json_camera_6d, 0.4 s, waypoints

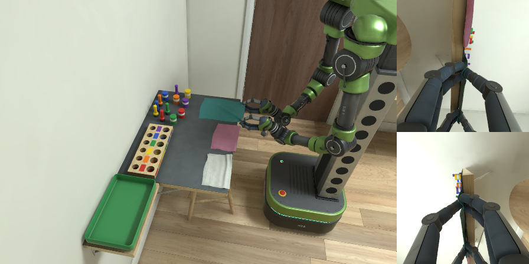R 267 -156 1681, -98 -13 14, 0 72 69, 0, tips 0 -7 146, 12 3 147, -12 6 147. L 240 -58 1578, -98 -13 14, 0 -72 -69, 0, tips 0 5 146, 12 -6 148, -12 -3 146. Base. Camera 1045, 0 -72 -69
{"right": {"position": [0.267, -0.156, 1.681], "rotation": [0.191, -0.680, 0.708, -0.001, 0.721, 0.693], "gripper": 0.000, "thumb": [0.000, -0.007, 0.146], "index": [0.012, 0.003, 0.147], "middle": [-0.012, 0.006, 0.147]}, "left": {"position": [0.240, -0.058, 1.578], "rotation": [-0.196, 0.677, -0.710, -0.003, -0.724, -0.690], "gripper": 0.000, "thumb": [0.000, 0.005, 0.146], "index": [0.012, -0.006, 0.148], "middle": [-0.012, -0.003, 0.146]}, "base": [0.000, 0.000, 0.000]}

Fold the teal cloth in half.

{"right": {"position": [0.270, -0.159, 1.677], "rotation": [0.191, -0.676, 0.712, 0.030, 0.729, 0.684], "gripper": 0.000, "thumb": [0.000, 0.024, 0.126], "index": [0.012, -0.021, 0.133], "middle": [-0.012, -0.018, 0.134]}, "left": {"position": [0.244, -0.061, 1.573], "rotation": [-0.196, 0.678, -0.708, -0.032, -0.726, -0.687], "gripper": 0.000, "thumb": [0.000, -0.027, 0.125], "index": [0.012, 0.022, 0.132], "middle": [-0.012, 0.020, 0.133]}, "base": [0.000, 0.000, 0.000]}
